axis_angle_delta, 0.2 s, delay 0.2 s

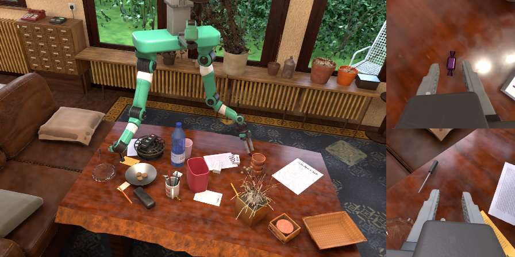R 85 -474 122, -76 -14 -64, -16 99 -2, 34. L 318 451 43, 53 19 -83, 33 -94 0, 34. Base. Camera 1663 -602 1417, -74 33 -59, 37 93 5

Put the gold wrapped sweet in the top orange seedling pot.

right position: 0.0 0.0 0.0; rotation: -0.75 -0.10 0.65 0.1
left position: 1.3 0.3 -2.3; rotation: -0.36 0.93 0.00 6.2
base: 0.0 0.0 0.0
